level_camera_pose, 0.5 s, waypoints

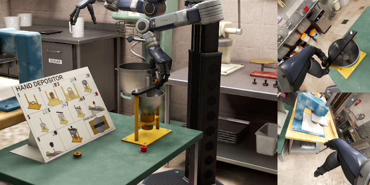R -283 222 2223, 0 100 0, -89 0 -45, 96, tips 15 -12 123, 21 106 124, 4 106 125, -13 107 122, -28 104 102. L 83 412 1737, -1 100 0, -60 -1 80, 33, tips 15 -23 124, 24 -71 125, 7 -71 125, -10 -40 63, -21 -39 58. Base. Camera 1419, 0 26 97, 100 0 0
R429556806500600500411500455096t500500500i500500500m500500500r500500500l500500500 L521603684499600500440499580033t500500500i500500500m500500500r500500500l500500500 B500500500

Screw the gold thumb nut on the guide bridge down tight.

L521602684500600500414499550021t500494500i500506500m500506501r500500503l501500502
